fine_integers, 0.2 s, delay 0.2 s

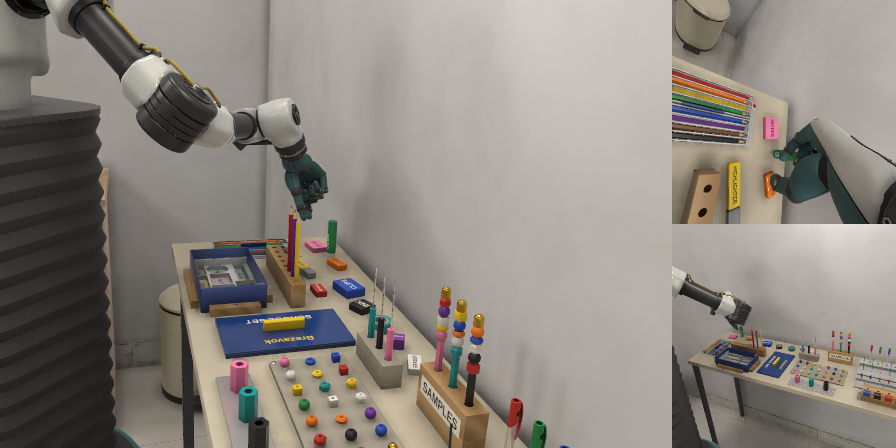R 358 -485 109, -14 -33 -93, 96 19 -22, 10, tips 15 29 125, 15 65 125, 7 44 74, -10 40 66, -21 39 59. Base. Camera -801 -1120 494, 86 42 -29, 45 -89 5
35758,-48501,10865,18598,23514,-5437,1015,1524,2924,12471,1511,6488,12522,654,4390,7378,-996,4031,6570,-2118,3861,5923,0,0,0

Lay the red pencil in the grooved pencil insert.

28907,-51462,13488,19661,16885,-9456,997,1531,2925,12475,1539,6458,12469,646,4317,7412,-999,4028,6584,-2113,3863,6002,1,0,0
